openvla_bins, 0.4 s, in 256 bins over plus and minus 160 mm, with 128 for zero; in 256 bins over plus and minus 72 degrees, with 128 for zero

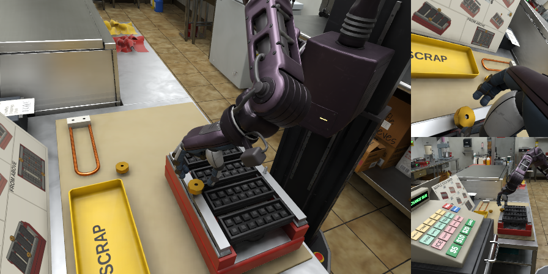R -15 68 488, -10 80 60, -93 -30 23, 38, tips 12 14 104, 20 65 105, 5 65 105, -8 34 56, -18 33 50. Base. Camera 484, 11 -79 -60

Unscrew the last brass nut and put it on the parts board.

126 140 137 128 128 128 78 128 134 128 128 120 128 128 122 128 128 128 128 128 128 128 128 128 128
